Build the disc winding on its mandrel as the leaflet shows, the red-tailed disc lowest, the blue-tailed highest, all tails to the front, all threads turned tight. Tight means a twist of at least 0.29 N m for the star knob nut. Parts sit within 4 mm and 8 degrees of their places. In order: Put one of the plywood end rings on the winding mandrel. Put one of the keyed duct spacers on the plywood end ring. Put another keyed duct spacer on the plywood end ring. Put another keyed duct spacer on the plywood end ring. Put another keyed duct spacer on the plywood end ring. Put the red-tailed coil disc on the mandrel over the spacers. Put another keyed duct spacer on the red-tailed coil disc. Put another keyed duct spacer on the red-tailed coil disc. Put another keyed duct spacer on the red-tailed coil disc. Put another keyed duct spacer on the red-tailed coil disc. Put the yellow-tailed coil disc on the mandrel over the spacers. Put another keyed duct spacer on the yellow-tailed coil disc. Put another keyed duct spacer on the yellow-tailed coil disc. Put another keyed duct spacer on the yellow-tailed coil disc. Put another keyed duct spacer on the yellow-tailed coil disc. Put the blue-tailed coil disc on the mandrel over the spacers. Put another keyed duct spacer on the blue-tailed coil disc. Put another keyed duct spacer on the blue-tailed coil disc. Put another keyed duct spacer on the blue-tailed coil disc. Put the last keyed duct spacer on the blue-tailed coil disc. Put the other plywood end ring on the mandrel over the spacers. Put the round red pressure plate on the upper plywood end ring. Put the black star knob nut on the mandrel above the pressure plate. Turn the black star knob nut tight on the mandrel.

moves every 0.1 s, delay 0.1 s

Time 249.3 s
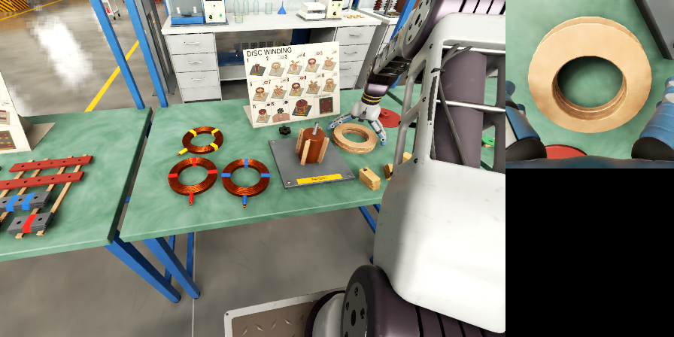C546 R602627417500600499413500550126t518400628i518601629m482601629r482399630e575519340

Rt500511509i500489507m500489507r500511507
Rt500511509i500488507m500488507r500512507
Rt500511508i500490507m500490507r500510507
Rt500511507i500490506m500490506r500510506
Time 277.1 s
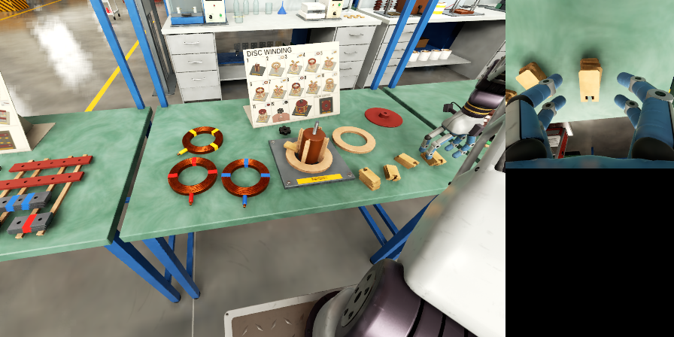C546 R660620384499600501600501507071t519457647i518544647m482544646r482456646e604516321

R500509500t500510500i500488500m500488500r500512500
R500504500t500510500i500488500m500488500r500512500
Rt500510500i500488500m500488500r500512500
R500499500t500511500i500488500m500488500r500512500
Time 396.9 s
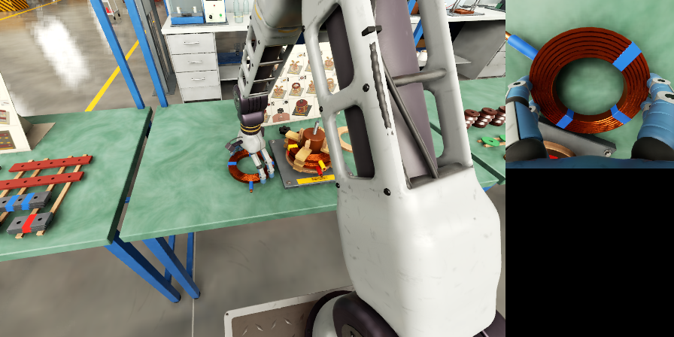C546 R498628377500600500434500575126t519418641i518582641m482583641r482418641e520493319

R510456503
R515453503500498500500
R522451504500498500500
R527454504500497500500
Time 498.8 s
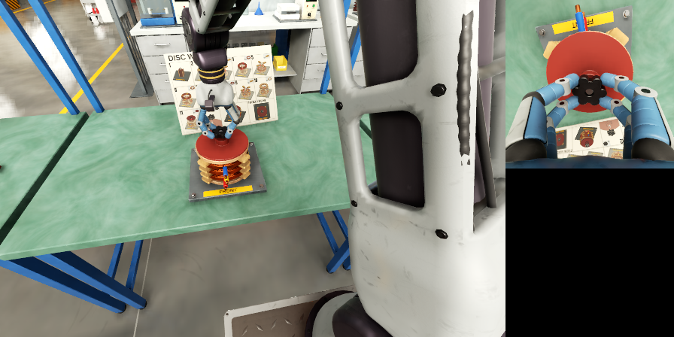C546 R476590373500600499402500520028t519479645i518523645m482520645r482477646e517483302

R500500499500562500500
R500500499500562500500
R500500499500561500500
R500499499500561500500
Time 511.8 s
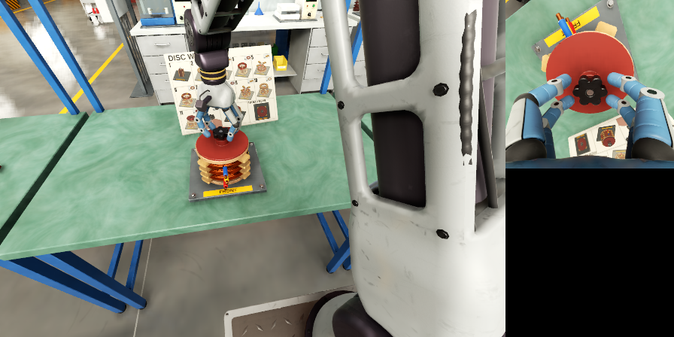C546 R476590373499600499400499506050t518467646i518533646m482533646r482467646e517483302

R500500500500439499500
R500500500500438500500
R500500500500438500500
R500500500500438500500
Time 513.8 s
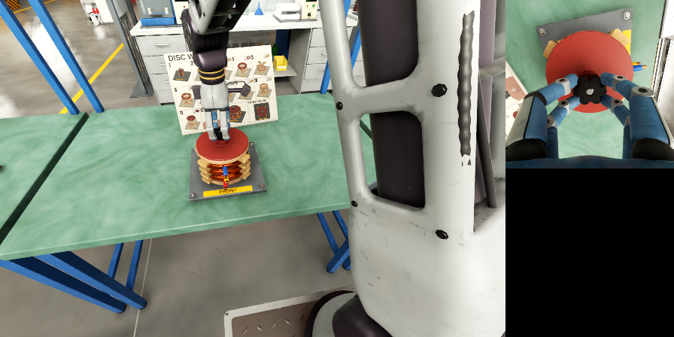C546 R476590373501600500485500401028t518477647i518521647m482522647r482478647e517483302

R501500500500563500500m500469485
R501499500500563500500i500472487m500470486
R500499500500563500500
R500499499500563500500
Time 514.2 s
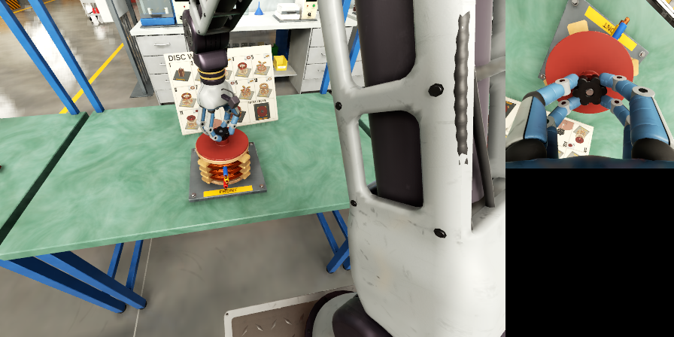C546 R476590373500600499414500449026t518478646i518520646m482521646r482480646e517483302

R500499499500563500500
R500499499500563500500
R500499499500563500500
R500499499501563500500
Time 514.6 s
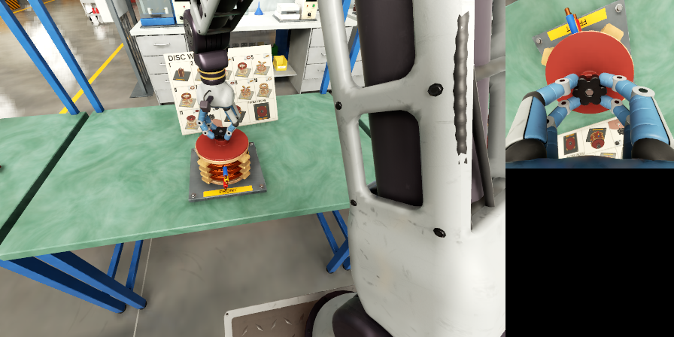C546 R476591373500600499406500534026t518478646i518520646m482521646r482480646e517483302

R500499499501563500500
R500499499500563500500
R500499499500563501500
R500499499500559501500
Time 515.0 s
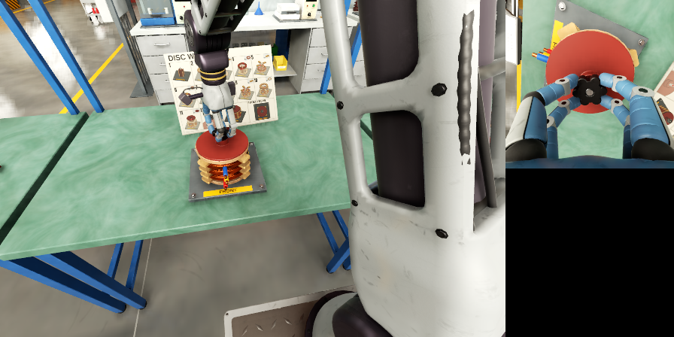C546 R477591373499600499468500595026t518478646i518520646m482522646r482480646e518483302

R500499499500554500500
R500499500500547500500
R499499500500542500500
R499499500500537500500
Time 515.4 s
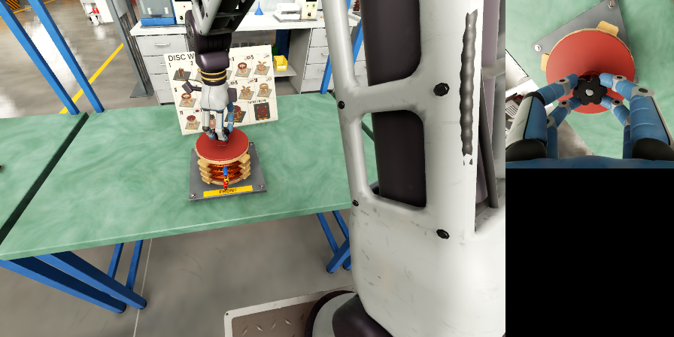C546 R477591373499600500539500592026t518478646i518520646m482522646r482480645e518483302

R499499500500534500500
R500499500501531500500
R500499500500529500500
R500499500500527500500
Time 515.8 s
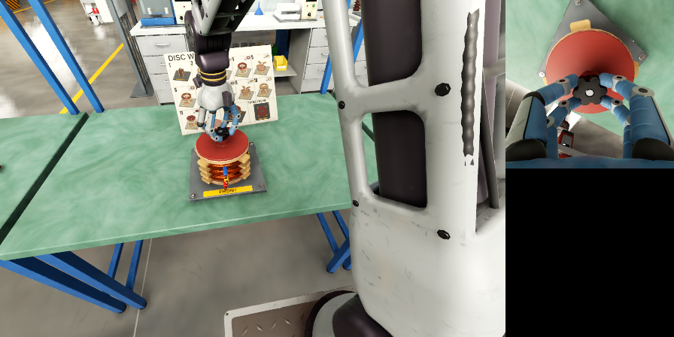C546 R477591373499600501576500565026t518478646i518520646m482522646r482480645e518482301

R500499500500527500500r500527487
R500499500500528500500
R500499500500527500500
R500499500500521500500
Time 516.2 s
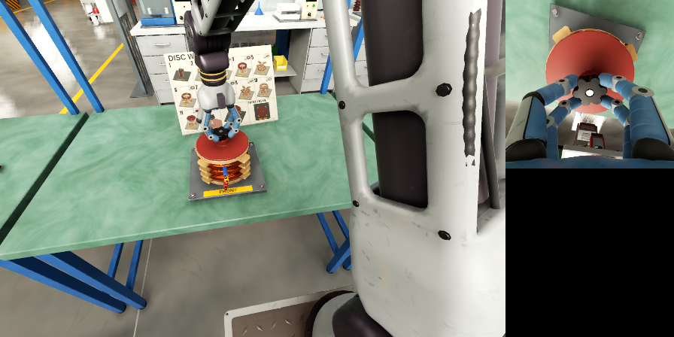C546 R477591373499600501595501532026t518478646i518520646m482522646r482480645e518482301

R500499500500514500500
R500499500500511500500
R500499500500510500500t501522491i500474488m500468485r500526488
R500499500500510500500
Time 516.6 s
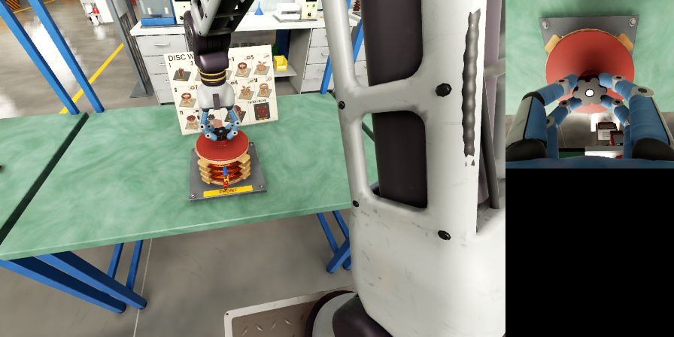C546 R476591373499600501599500514026t518477646i518519645m482522646r482481645e518482301

R500500500500497500500
hold
hold
hold
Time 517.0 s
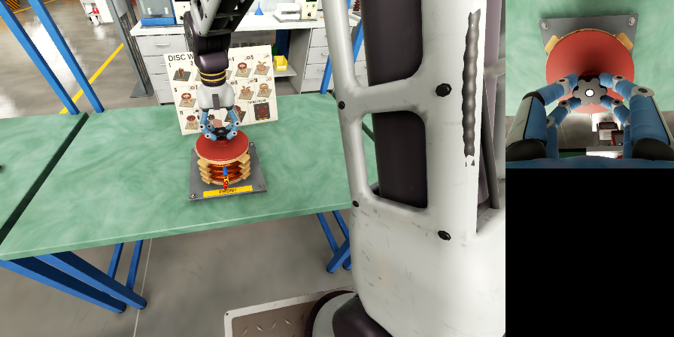C546 R476591373499600501599500516026t519478646i518520646m482522646r482480645e518482301

hold
R500500500500504500500
R500500500500507500500
R500500500500508500500
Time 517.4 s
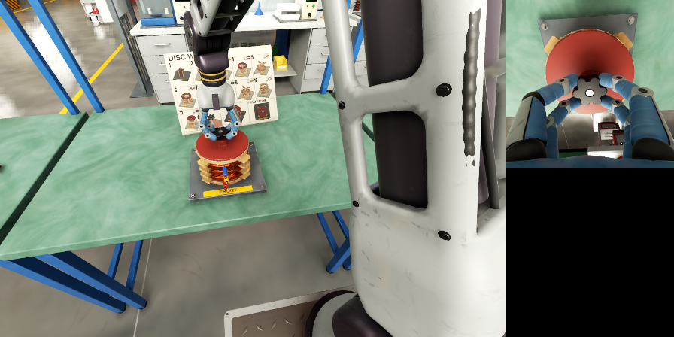C546 R476591373499600501599500511026t518478646i518519645m482522646r482481645e518482301

R500500500500509500500
R500500500500509500500
R500500500500509500500
R500500501500508500500i500475489r500524490
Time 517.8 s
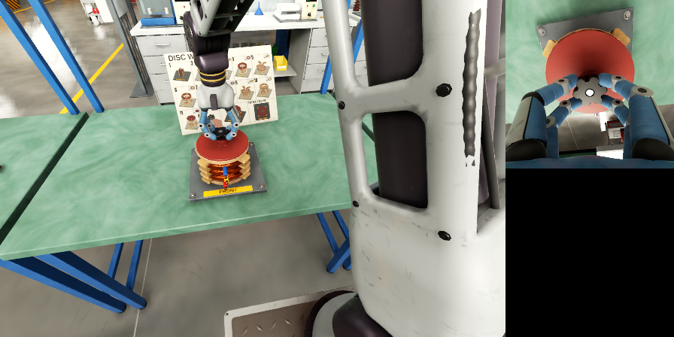C546 R476591373500600501600500501026t518477646i518518645m482523646r482482645e518482301

R500500501500506500500
R500500501500505500500
R500500501500505500500
R500500501500505500500
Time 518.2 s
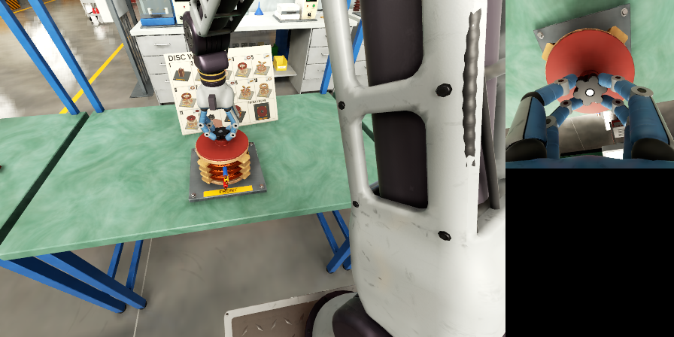C546 R476591373500600501600500496025t518476646i518518645m482523646r482483645e518482301

R501500501500505500500
R500500500500505500500
Rt500524490i500478490r500522490
R500500500500504500500
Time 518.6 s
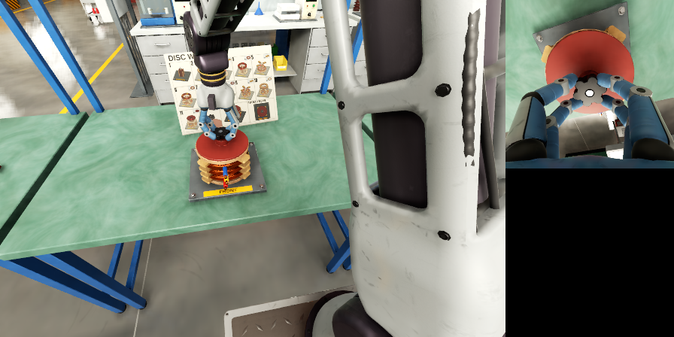C546 R476591373500600501600500492024t519477646i518517645m482523646r482483645e517482301

R500499500500505500500
R500499500500505500500
R500500500500505500500
R500500500500507500500
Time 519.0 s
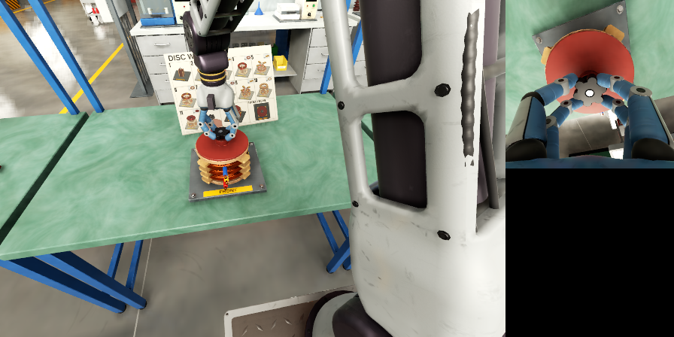C546 R476591373500600501599500489024t519477646i518516645m482524646r482484645e517483301

R500499500500509500500t499524490r500521491
R500499500500508500500
R500500500500499500500
Rt499523491i501480491r501519492
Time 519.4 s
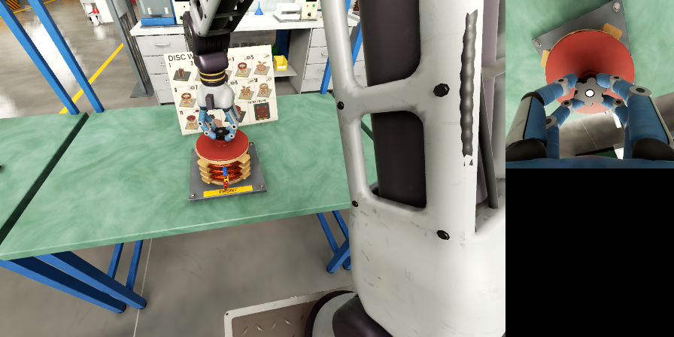C546 R476591373500600501599500486023t519477646i518516645m482524646r482484645e517483302

hold
hold
hold
R500500500500500500500t500518494i500484494m500474490r500515494
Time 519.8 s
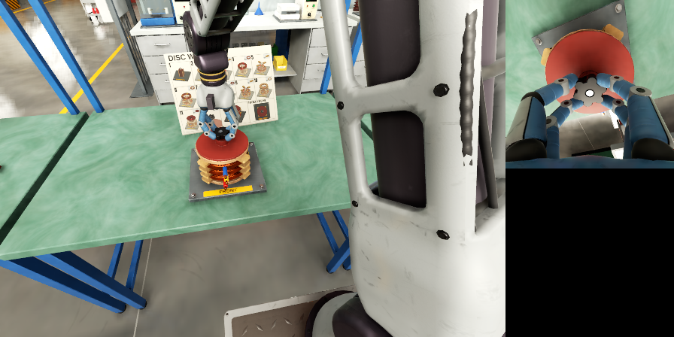C546 R476591373500600501599500487024t519476646i518516645m482524646r482484645e517483302

R500500500500499500500t500506498i500495498m500491497r500505498
R500500500500498500500t500499500i500501500m500500501r500500501
R500500500500498500500m500501500r500499500
R500500500500497500500t500499500
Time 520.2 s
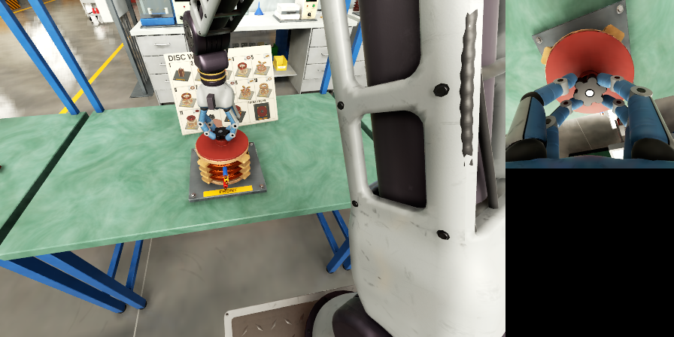C546 R476591373500600501600500491027t519475646i518518645m482525647r482483646e517483302

R500499500500497500500i500501500m500500499
R500490500t500497500i500503500m500502500r500497500
R500477500t499493500i500510500m500507500r500490500
R500459500t499488500i500518500m500512500r500482500
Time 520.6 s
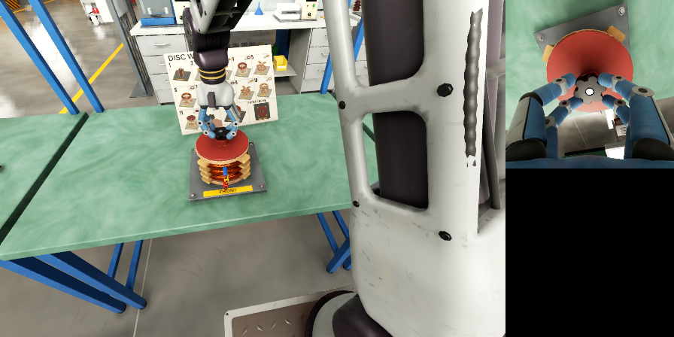C546 R476587373500600501600500493034t519471646i518521646m482528646r482479646e518482300

R501448498t499488500i500518500m500512500r500481500
R507442488t500490500i500514501m500510500r500486501
R513446476t500495500m500505500
R519459465t500499500
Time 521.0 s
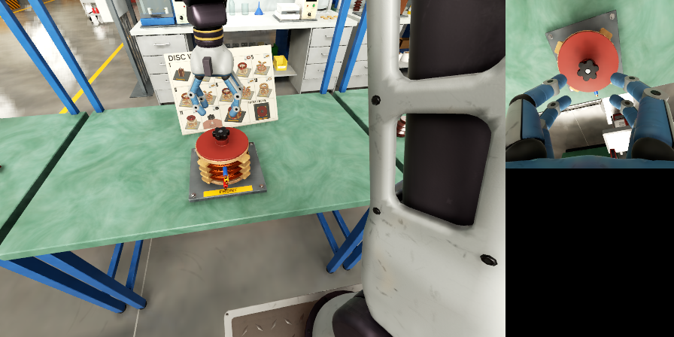C546 R479565369499600501600501493065t518459646i518539646m482540646r482460646e524476290

R520474462
R519484466
R514490474
R508495486
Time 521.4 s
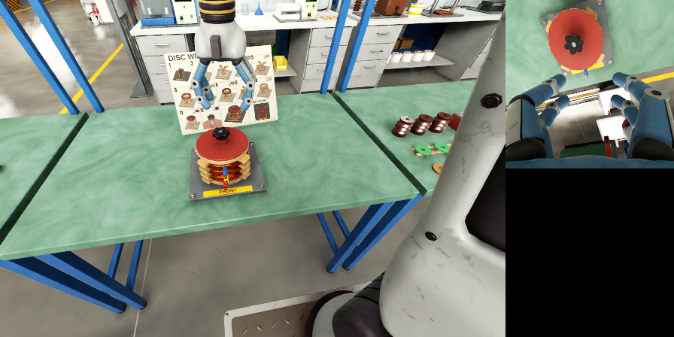C546 R487556355499600501600501493065t518459646i518540647m482540646r482460647e532471275

R503498495
hold
R500500500
hold
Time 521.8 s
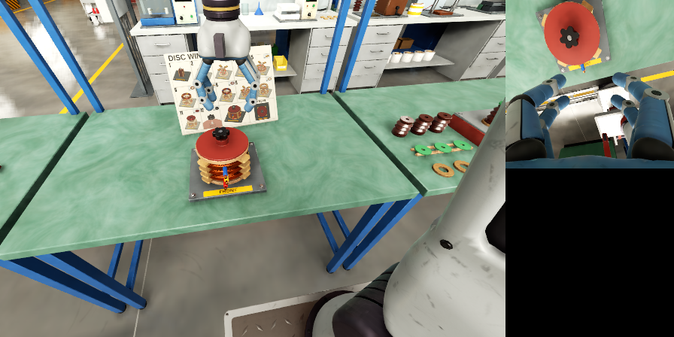C546 R487556354500600501600500493065t518459646i518540647m482540646r482460647e533470274

hold
hold
hold
hold
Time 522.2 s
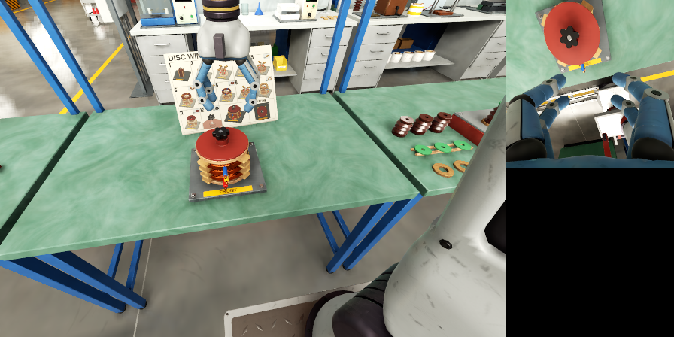C546 R487556354500600501600500493065t518459646i518540647m482540646r482460647e533470274

hold
hold
hold
hold
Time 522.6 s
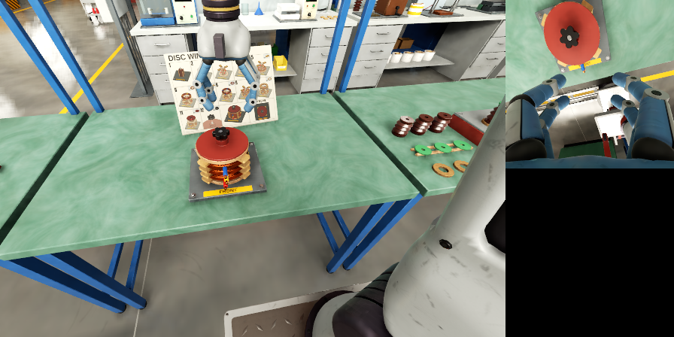C546 R487556354500600501600500493065t518459646i518540647m482540646r482460647e533470274

done
